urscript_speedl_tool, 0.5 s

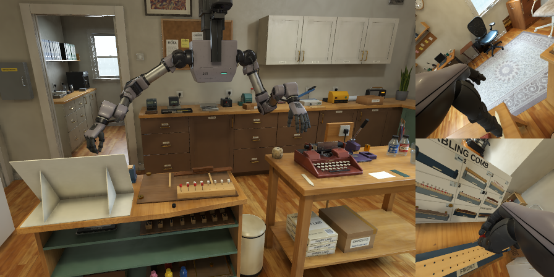R -562 434 1186, 0 100 0, -48 0 -88, 4, tips 15 36 124, 21 55 125, 5 55 125, -12 42 56, -28 39 51. L 467 352 1305, 0 100 0, -19 0 98, 96, tips 15 12 123, 26 -105 124, 5 -106 125, -16 -106 122, -40 -102 103. Base. Camera 1478, 0 30 95, 100 1 0

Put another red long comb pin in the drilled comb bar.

speedl(in_tool([-0.077, 0.019, 0.069, 0.00, -0.01, 0.03]), a=5) # right
rq_move(255) # right
set_thumb([0.000, 0.000, 0.000]) # right
set_index([0.000, 0.000, 0.000]) # right
set_middle([0.000, 0.000, 0.000]) # right
set_ring([0.000, 0.000, 0.000]) # right
set_little([0.000, 0.000, 0.000]) # right
speedl(in_tool([0.000, 0.000, 0.000, 0.00, 0.00, 0.00]), a=5) # left
rq_move(0) # left
set_thumb([0.000, 0.000, 0.000]) # left
set_index([0.000, 0.000, 0.000]) # left
set_middle([0.000, 0.000, 0.000]) # left
set_ring([0.000, 0.000, 0.000]) # left
set_little([0.000, 0.000, 0.000]) # left
set_base([0.000, 0.000, 0.000])
